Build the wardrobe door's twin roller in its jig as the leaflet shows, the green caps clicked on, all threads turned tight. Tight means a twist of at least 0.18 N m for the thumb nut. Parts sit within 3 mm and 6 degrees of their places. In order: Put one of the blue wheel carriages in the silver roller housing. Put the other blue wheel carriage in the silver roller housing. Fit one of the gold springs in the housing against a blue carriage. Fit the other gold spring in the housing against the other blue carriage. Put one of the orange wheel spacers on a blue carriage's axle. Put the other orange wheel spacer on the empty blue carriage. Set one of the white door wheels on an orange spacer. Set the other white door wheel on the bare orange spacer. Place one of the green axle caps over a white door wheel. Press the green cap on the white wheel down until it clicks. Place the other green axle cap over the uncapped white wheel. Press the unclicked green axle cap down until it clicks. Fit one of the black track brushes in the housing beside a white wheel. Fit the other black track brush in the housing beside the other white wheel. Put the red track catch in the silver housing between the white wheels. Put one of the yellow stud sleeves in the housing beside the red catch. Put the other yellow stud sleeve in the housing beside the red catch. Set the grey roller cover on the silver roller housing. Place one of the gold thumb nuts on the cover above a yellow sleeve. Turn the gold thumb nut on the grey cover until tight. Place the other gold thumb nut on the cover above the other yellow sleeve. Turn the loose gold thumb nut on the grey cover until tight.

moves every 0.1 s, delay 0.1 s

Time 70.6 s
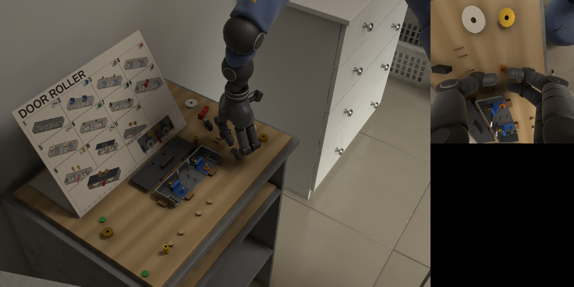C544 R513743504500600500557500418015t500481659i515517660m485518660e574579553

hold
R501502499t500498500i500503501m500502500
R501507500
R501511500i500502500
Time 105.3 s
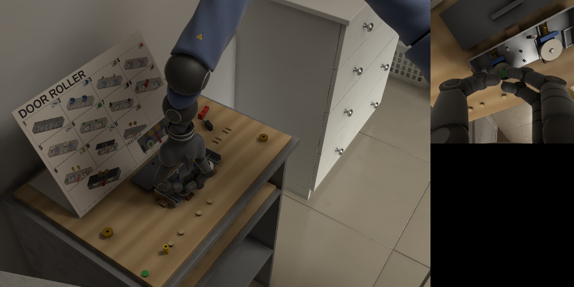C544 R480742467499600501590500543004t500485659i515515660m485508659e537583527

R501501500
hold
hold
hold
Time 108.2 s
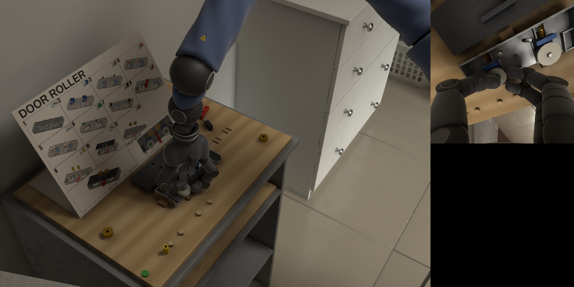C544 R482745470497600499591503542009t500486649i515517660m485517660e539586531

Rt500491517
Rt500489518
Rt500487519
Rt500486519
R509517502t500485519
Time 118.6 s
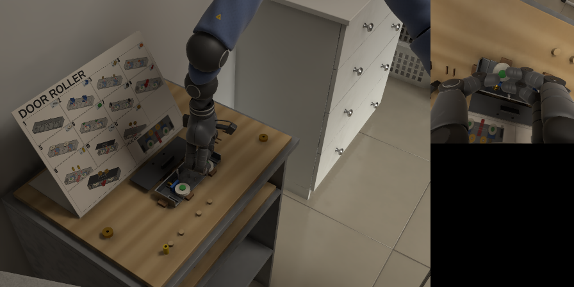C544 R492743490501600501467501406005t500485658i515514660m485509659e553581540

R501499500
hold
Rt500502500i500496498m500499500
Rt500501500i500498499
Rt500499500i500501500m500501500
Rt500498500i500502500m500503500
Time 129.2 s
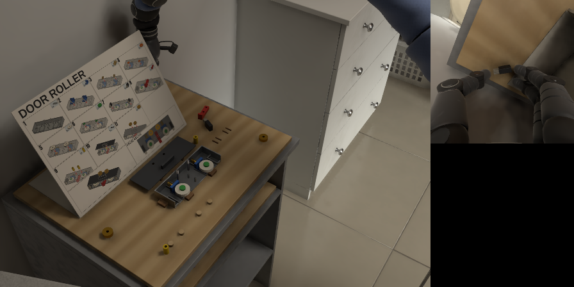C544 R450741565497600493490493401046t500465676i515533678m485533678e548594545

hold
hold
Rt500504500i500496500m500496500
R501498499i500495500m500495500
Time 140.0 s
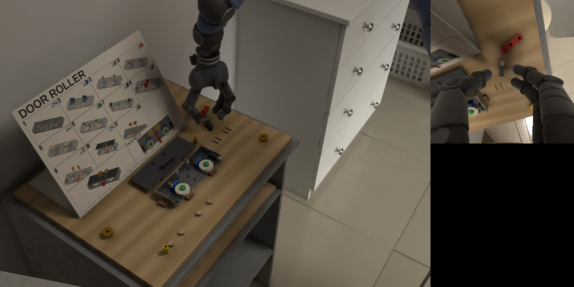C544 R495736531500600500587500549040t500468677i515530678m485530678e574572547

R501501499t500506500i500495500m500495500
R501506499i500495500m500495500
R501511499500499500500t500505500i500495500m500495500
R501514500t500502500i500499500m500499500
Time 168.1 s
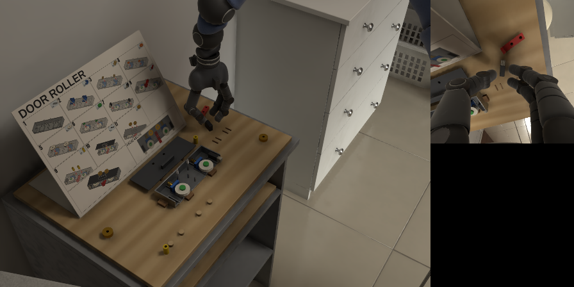C544 R495738531500600500587500550022t500478677i515522678m485522678e573572547

R501514500
R501512499
R501506499
hold
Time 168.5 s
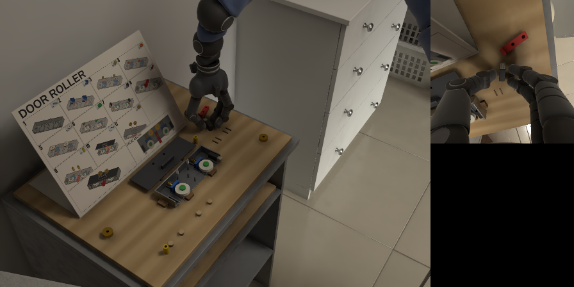C544 R495743531500600500587500550022t500478677i515522678m485522678e570575548

hold
R501498500
hold
R501499500
hold
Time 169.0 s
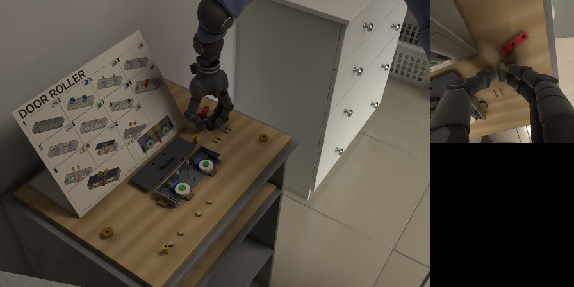C544 R495743531500600500587500550022t500478677i515522678m485522678e570576548

R502497500
R502493500
R501489500
R501484499
R501484499
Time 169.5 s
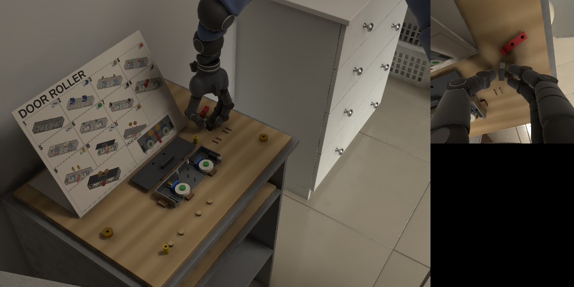C544 R495740531500600500587500550022t500478677i515522678m485522678e572573547

R501487499
R501493500
hold
hold
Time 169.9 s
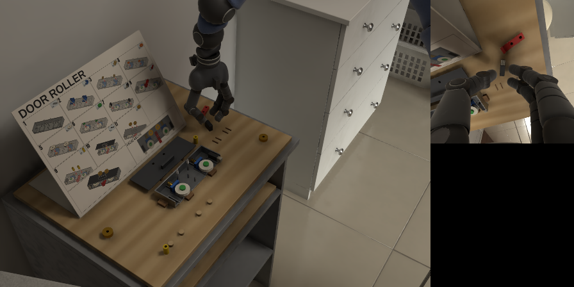C544 R495736531500600500587500550022t500478677i515522678m485522678e574571546

hold
hold
R502501499
R501506499
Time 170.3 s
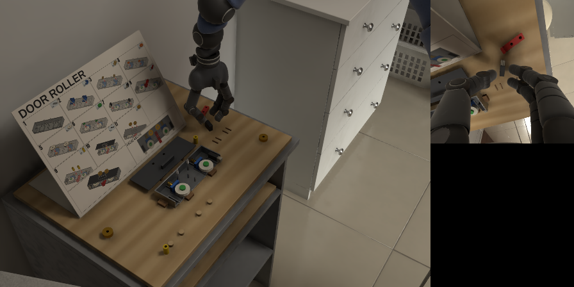C544 R495736531500600500587500550022t500478677i515522678m485522678e573571547

R501511500
R501514500
R501511500
R501506500
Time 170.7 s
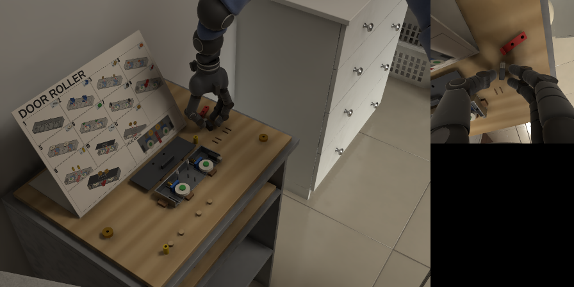C544 R495742531500600500587500550022t500478677i515522678m485522678e571575548

hold
hold
hold
hold
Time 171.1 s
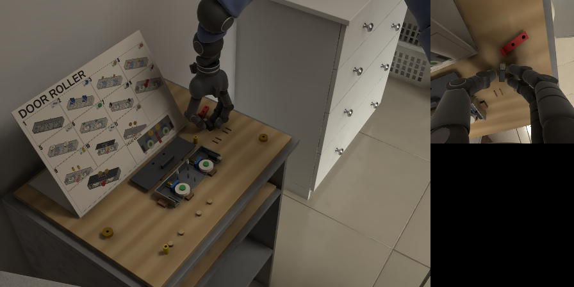C544 R495743531500600500587500550022t500478677i515522678m485522678e570575548

R501496499
R501492499
R501486500
R502482500
R502485499
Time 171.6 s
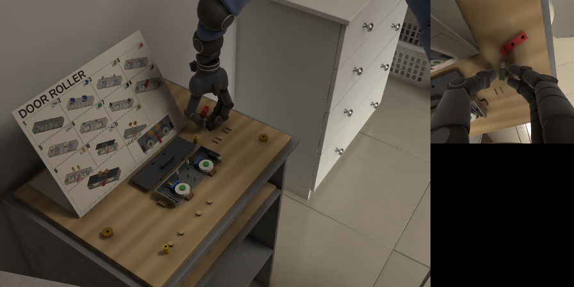C544 R495739531500600500587500550022t500478677i515522678m485522678e573572547

R501491499
R501495500
hold
hold
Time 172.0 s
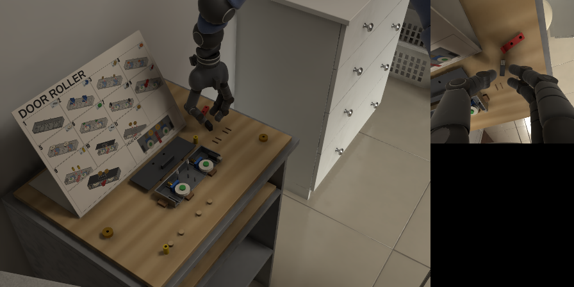C544 R495736531500600500587500550022t500478677i515522678m485522678e574571546

hold
R501502500
R501507500
R501512500
R501514499
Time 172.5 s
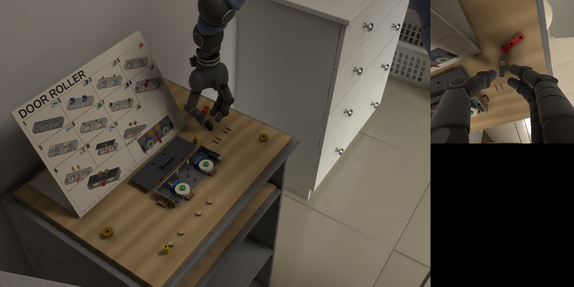C544 R495738531500600500587500550022t500478677i515522678m485522678e572573547

R501511499
R501505500
R501501500
hold
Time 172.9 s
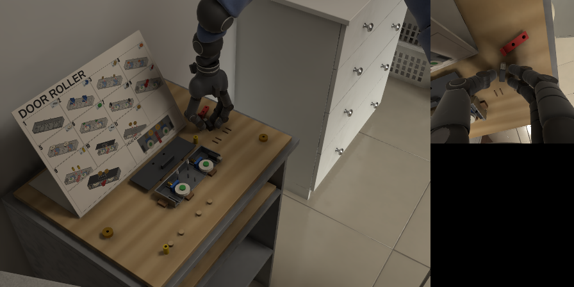C544 R495743531500600500587500550022t500478677i515522678m485522678e570575548

hold
hold
R501495500
R502491500
R502485500
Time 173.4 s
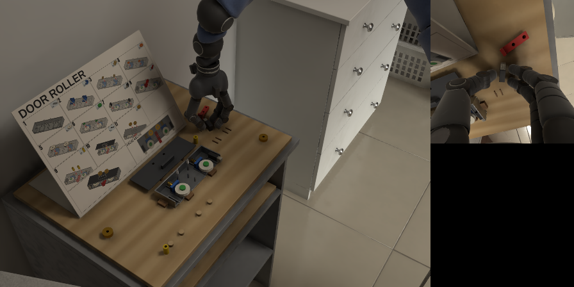C544 R495742531500600500587500550022t500478677i515522678m485522678e571575548

R501482499
R501485499
R501491499
R501495500
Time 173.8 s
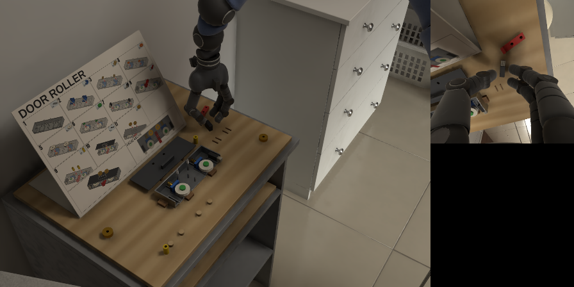C544 R495736531500600500587500550022t500478677i515522678m485522678e573571546

hold
hold
hold
R502502500501500500500
R501507500
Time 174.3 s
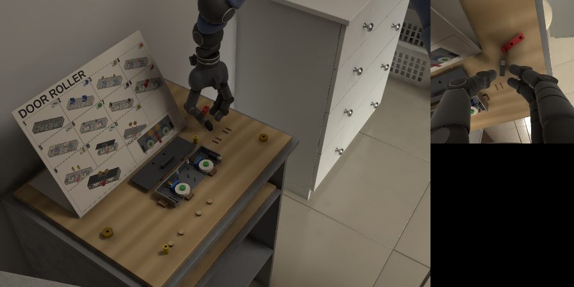C544 R495736531500600500587500550022t500478677i515522678m485522678e573571546

R501512500
R501514500
R502511500
R501505499
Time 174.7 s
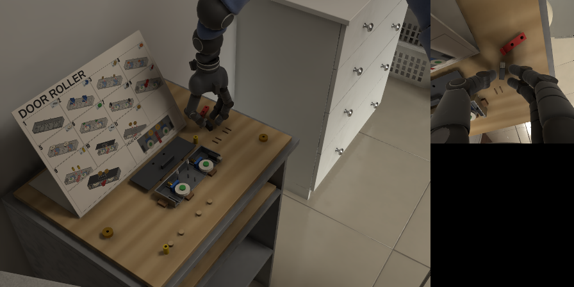C544 R495742531500600501587499550022t500478677i515522678m485522678e570575547

R501501499
hold
hold
hold
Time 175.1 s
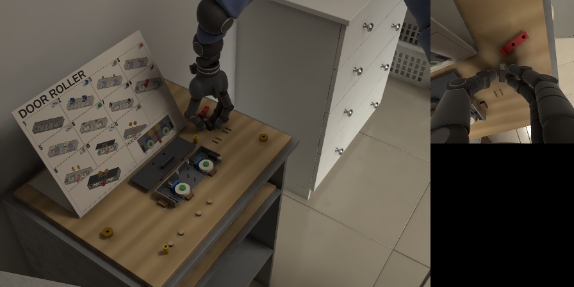C544 R495743531500600501587500550022t500478677i515522678m485522678e570575547

R501495500
R501491500
R502485500
R502482500
R501485499
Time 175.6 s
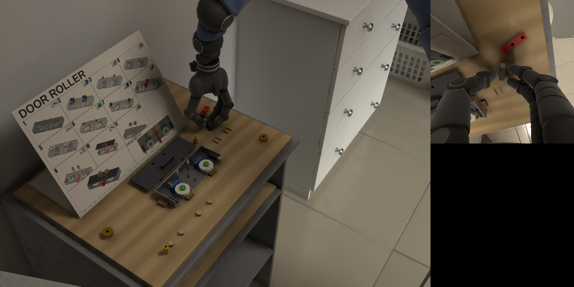C544 R495739531500600501587500550022t500478677i515522678m485522678e572572546

R501491499
hold
hold
hold
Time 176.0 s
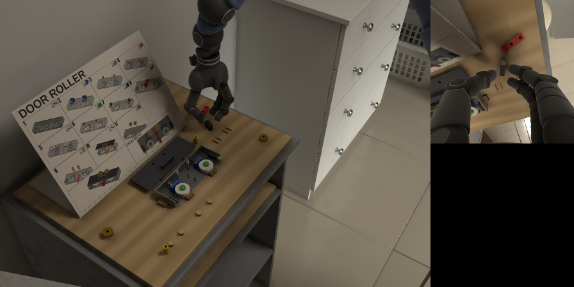C544 R495736531500600501587500550022t500478677i515522678m485522678e573571546

R502501500
R502505500
R501511500
R501514500
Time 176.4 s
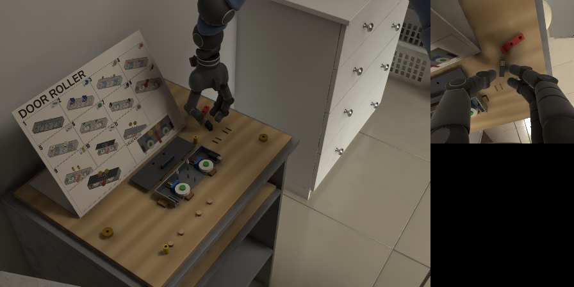C544 R495738531500600501587500550022t500478677i515522678m485522678e572573547

R501512499
R501506499
R501501500
hold
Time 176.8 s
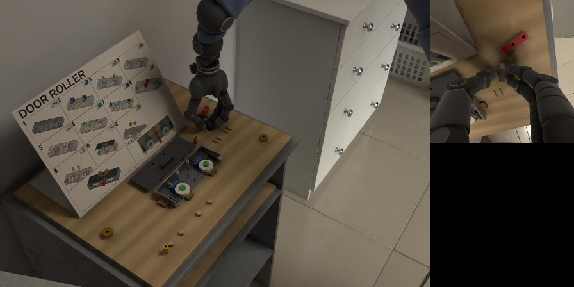C544 R495743531500600501587499550022t500478677i515522678m485522678e570575547

hold
R501495500
R501491500499500500500
R501486499
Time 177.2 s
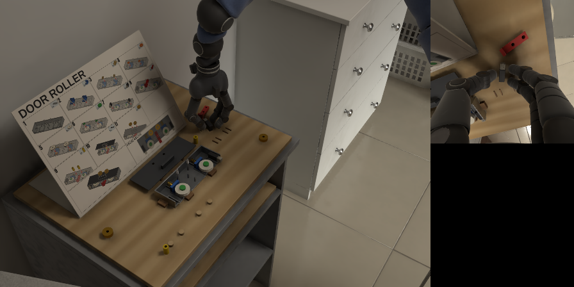C544 R495742531500600500587500550022t500478677i515522678m485522678e571574547

R501483499
R501485499
R501490500
hold
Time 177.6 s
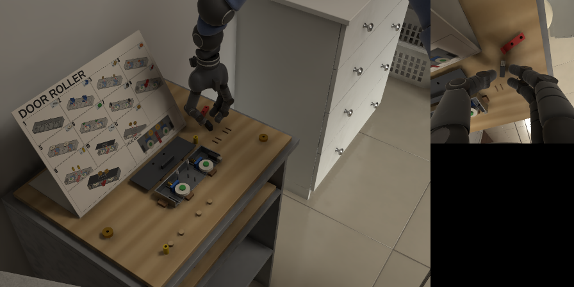C544 R495736531500600500587500550022t500478677i515522678m485522678e573571546

hold
hold
hold
R502501499
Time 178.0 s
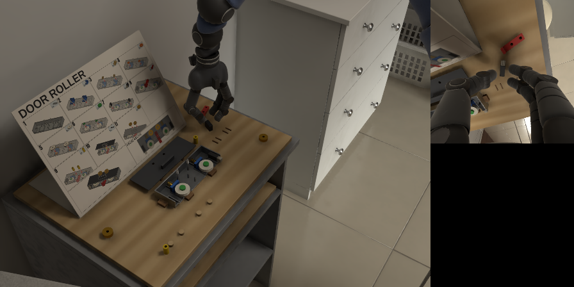C544 R495736531500600500587500550022t500478677i515522678m485522678e573571546

R502506499
R502511500
R501514500500501500500
R501511499
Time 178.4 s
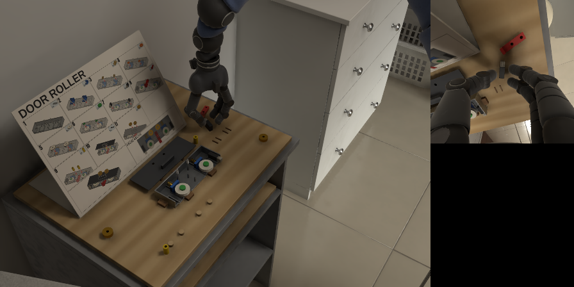C544 R495740531500600500587500550022t500478677i515522678m485522678e572573547

R501506499
R501501500
hold
hold
R501495500
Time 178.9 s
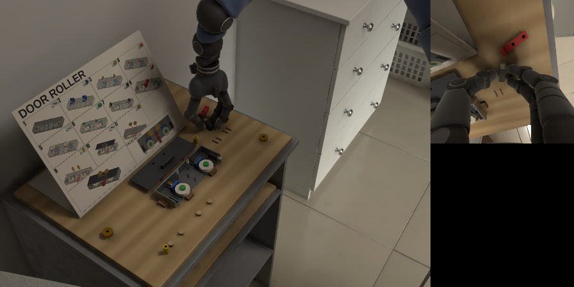C544 R495743531500600500587500549022t500478677i515522678m485522678e570575548

R501491500
R501486500
R502483499
R502485499
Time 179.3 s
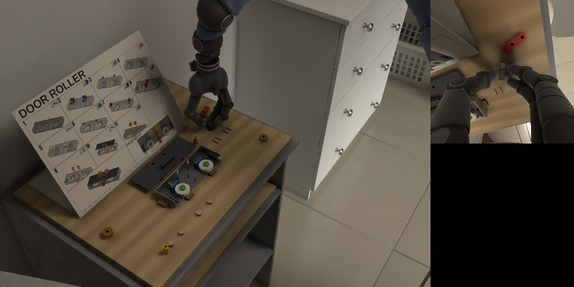C544 R495739531500600500587500549022t500478677i515522678m485522678e572572546

R501490500
hold
R501498500
hold
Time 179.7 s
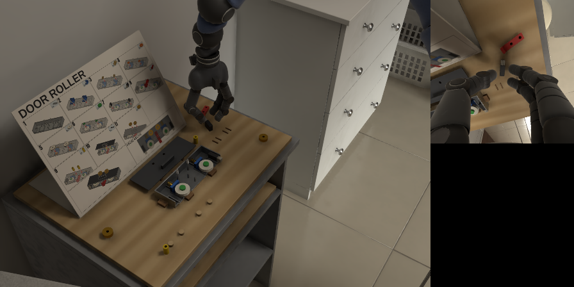C544 R495736531500600500587500549022t500478677i515522678m485522678e573571546

hold
R502502500500499501500
R501506500
R501511499
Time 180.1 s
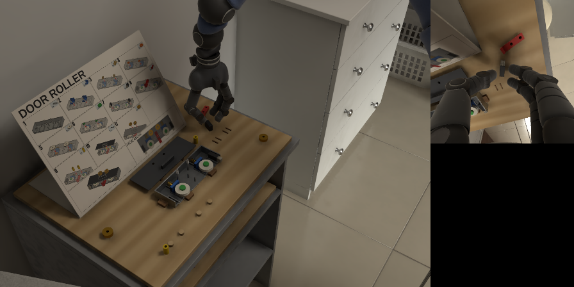C544 R495737531500600500587500550022t500478677i515522678m485522678e573572546

R501514499
R501511499
R501506500
hold
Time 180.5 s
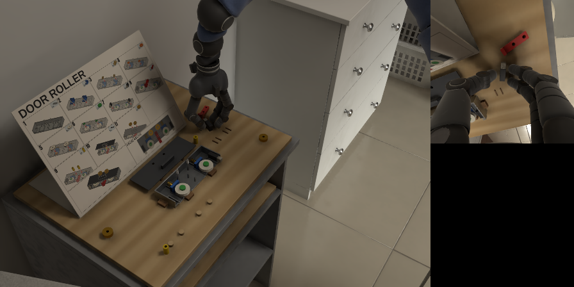C544 R495743531500600500587500550022t500478677i515522678m485522678e570575548

R502499500
hold
hold
R501495500
R501491500
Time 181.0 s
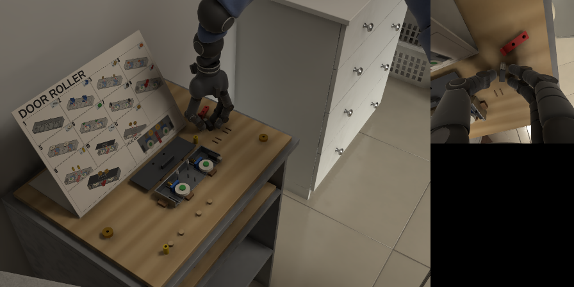C544 R495743531500600500587500550022t500478677i515522678m485522678e570575547

R502486500
R502483499e505496501
R501485499
R501490499
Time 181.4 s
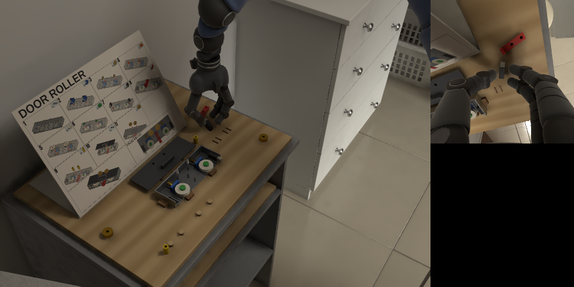C544 R495737531499600500587501550022t500478677i515522678m485522678e573572547

R501496500
hold
hold
hold
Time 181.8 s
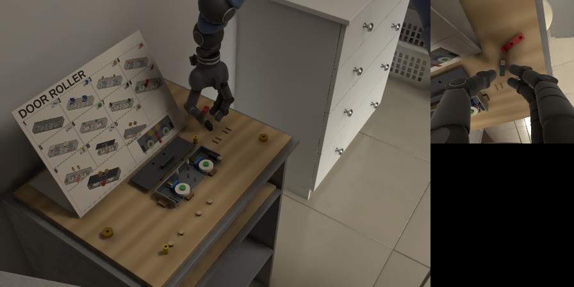C544 R495736531500600500587500550022t500478677i515522678m485522678e574571547

R502501500
R501506500
R501511500
R501514499
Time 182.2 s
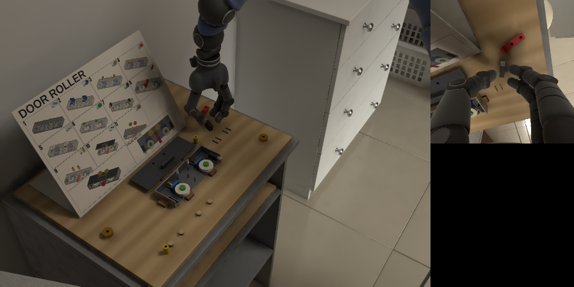C544 R495739531500600500587500550022t500478677i515522678m485522678e572573547

R501511499501500500500
R501506500
R501501500
hold
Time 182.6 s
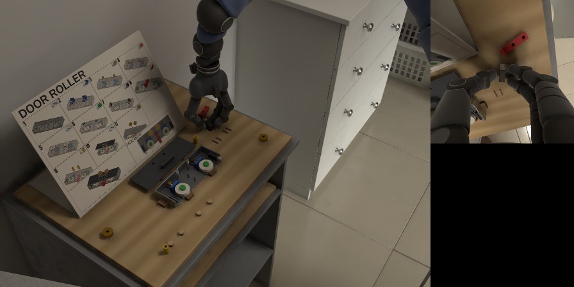C544 R495743531500600501587500550022t500478677i515522678m485522678e570575548

hold
R501495500
R501491500
R501486499
R502483499
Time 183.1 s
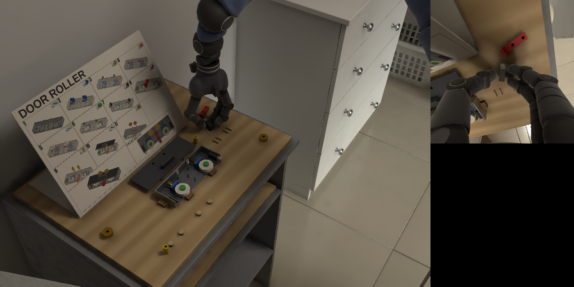C544 R495741531500600501587500550022t500478677i515522678m485522678e571573547

R502485500
R501490500
R501495500499500500500
hold
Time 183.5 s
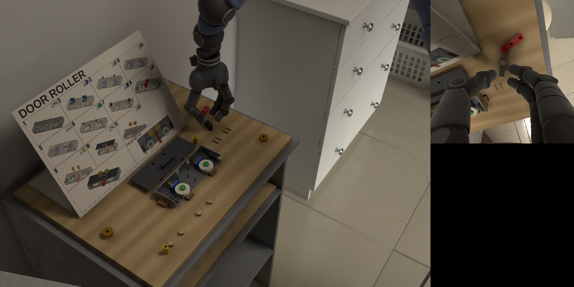C544 R495736531500600500587500550022t500478677i515522678m485522678e573571547

hold
hold
R501502499
R501506499
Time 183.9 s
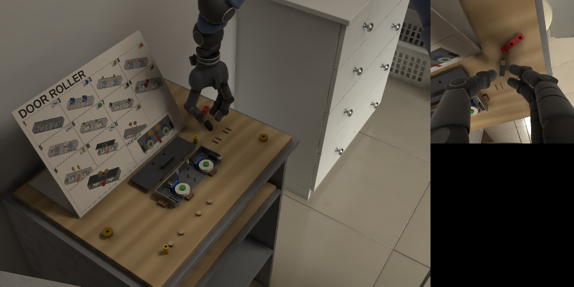C544 R495736531500600500587500550022t500478677i515522678m485522678e573571547

R501512500
R501514500
R501511499
R501505500
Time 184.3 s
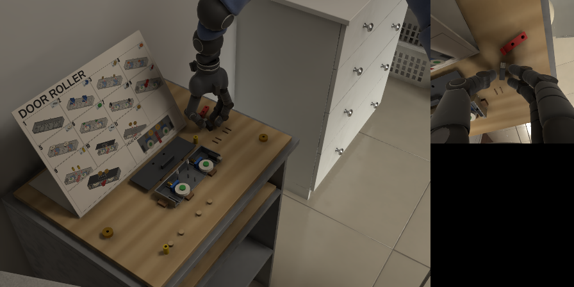C544 R495742531500600500587500550022t500478677i515522678m485522678e571575548

R502501500
hold
hold
hold
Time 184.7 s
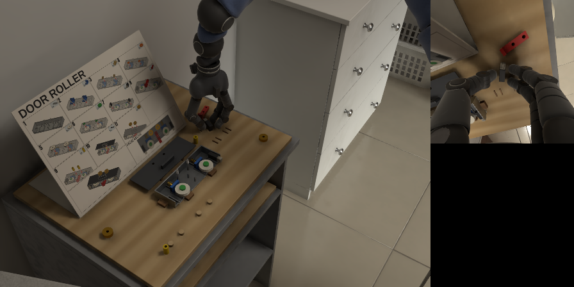C544 R495743531500600500587500550022t500478677i515522678m485522678e570575548

R501496500
R501492500
R501486499
R501482499
R501484500
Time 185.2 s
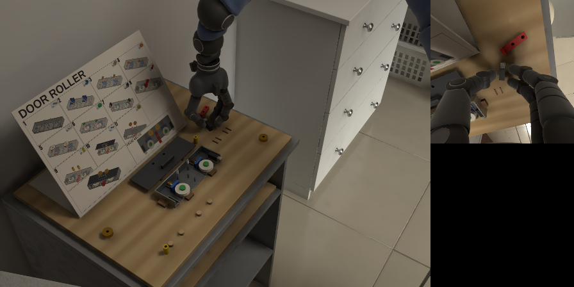C544 R495739531500600500587500550022t500478677i515522678m485522678e573572547

R501490500
hold
R501498500
hold
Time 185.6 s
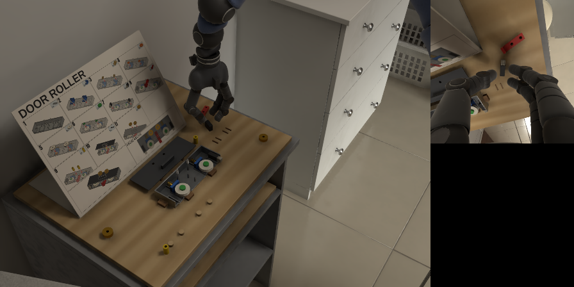C544 R495736531500600500587500550022t500478677i515522678m485522678e573571547

hold
R502502499
R502506499
R501511500
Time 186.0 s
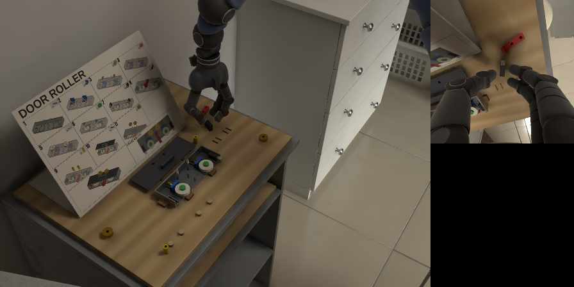C544 R495738531500600500587500550022t500478677i515522678m485522678e573572547

R501514500
R501511500
R501506500
hold
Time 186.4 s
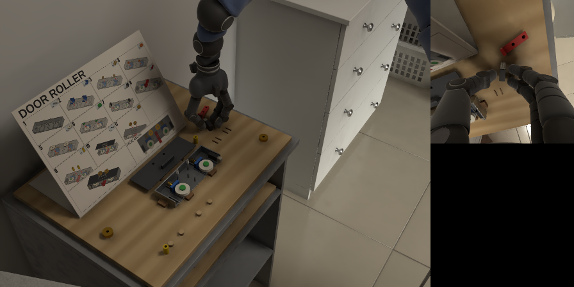C544 R495743531500600500587500550022t500478677i515522678m485522678e570575548

hold
hold
R501495500
R501492500
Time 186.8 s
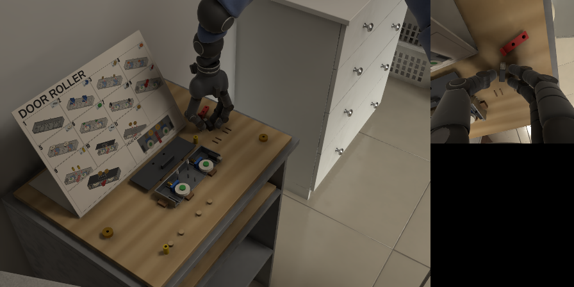C544 R495743531500600500587500550022t500478677i515522678m485522678e570575548

R502486499
R502482499
R501485500
R501491500
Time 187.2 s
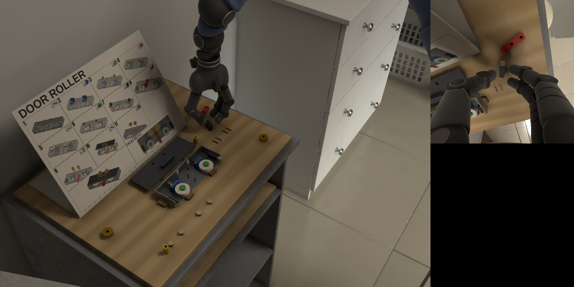C544 R495737531500600500587500550022t500478677i515522678m485522678e573571547

R501495500
hold
hold
hold
R501502499
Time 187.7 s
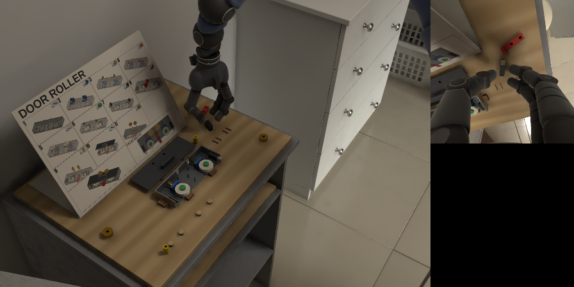C544 R495736531500600500587500550022t500478677i515522678m485522678e574571547

R501506499
R501512500
R501514500
R501511500
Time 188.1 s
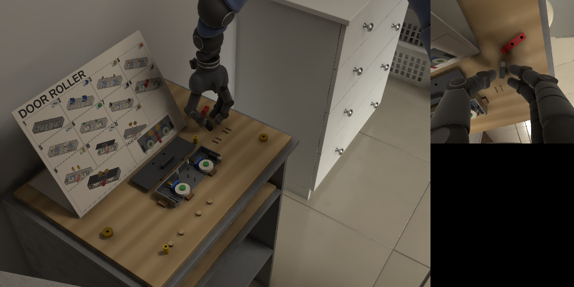C544 R495741531500600500587500550022t500478677i515522678m485522678e571574548

R501506500501500500500
hold
hold
hold
